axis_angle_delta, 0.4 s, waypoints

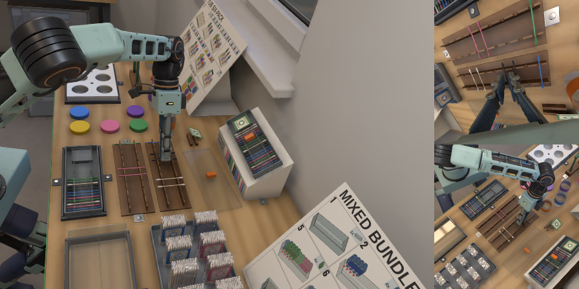R 469 160 37, 9 -32 -94, -26 91 -33, 12. Camera 480 -592 701, 13 77 -63, 98 -2 18

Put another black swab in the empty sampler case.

position: 0.1 -0.4 -0.7; rotation: -0.86 0.50 0.12 0.1
